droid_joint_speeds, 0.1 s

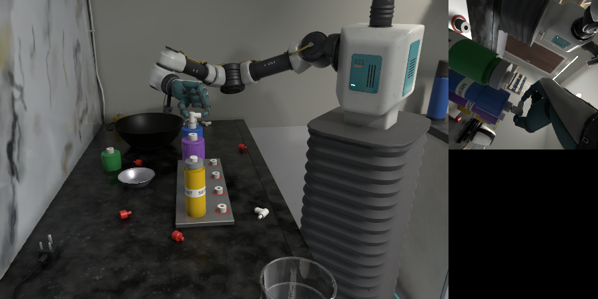R joints 25 65 90 141 -88 -149, 467 -323 209, 68 69 -26, -72 70 -2, 21, tips 16 22 124, 15 71 125, 7 45 63, -11 43 56, -22 42 51. Torso joints 323. Base. Camera 1182 375 503, -71 -59 -37, -64 77 0

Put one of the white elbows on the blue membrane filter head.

[0.10, 0.03, 0.01, 0.03, -0.02, 0.11, 0.69, 0.000, 0.000, 0.000, -0.002, -0.010, -0.001, 0.000, 0.000, 0.030, 0.010, -0.020, 0.010, 0.010, -0.010, 0.040, 0.000, 0.000, 0.000, 0.00]
